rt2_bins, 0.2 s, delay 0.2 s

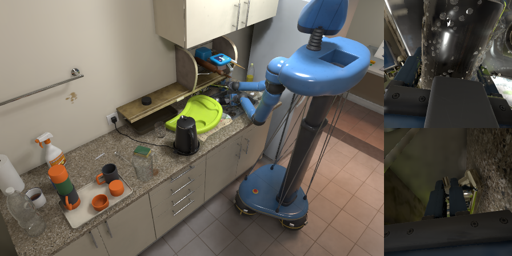R 812 12 919, 88 46 -14, -15 -2 -99, 11. L 638 -12 822, 80 -8 -60, -54 35 -76, 76. Base. Camera -653 1453 2167, 58 -49 -65, -64 -77 0

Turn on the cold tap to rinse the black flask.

0 128 128 128 128 128 128 255 128 128 128 128 128 128 74 128 128 128
